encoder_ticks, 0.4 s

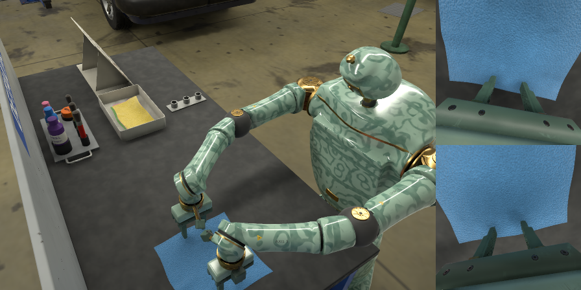R joints 103 5 -89 41 122 -108 -20, 682 -97 22, 1 0 -100, 100 0 1, 52. L joints 105 5 -95 39 128 -106 -23, 682 104 23, -1 0 -100, -100 0 1, 52. Torso joints 192. Base. Camera 949 457 885, -41 -64 -65, -84 54 0
3223,2107,1039,2509,3436,824,1815,52,3247,2103,967,2489,3501,842,1791,52,192,0,0,2048

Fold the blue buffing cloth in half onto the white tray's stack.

3218,2105,1039,2505,3430,830,1810,52,3241,2101,967,2484,3494,849,1785,52,192,0,0,2048
